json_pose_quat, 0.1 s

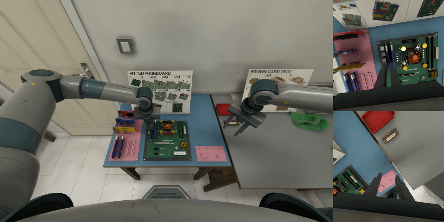R 435 -333 172, 0 0 -100, -71 -71 0, 50. L 500 93 85, 0 0 -100, 0 -100 0, 12. Base. Head 0 52. Camera 131 -3 719, 61 0 -79, 0 -100 0
{"right": {"position": [0.435, -0.333, 0.172], "rotation": [0.001, -0.924, 0.383, -0.001], "gripper": 0.050}, "left": {"position": [0.500, 0.093, 0.085], "rotation": [0.001, 1.000, 0.002, 0.000], "gripper": 0.012}, "base": [0.000, 0.000, 0.000], "head": [-0.001, 0.906]}

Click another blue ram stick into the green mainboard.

{"right": {"position": [0.435, -0.332, 0.173], "rotation": [0.000, -0.924, 0.383, -0.001]}, "left": {"position": [0.468, 0.151, 0.088], "gripper": 0.022}}
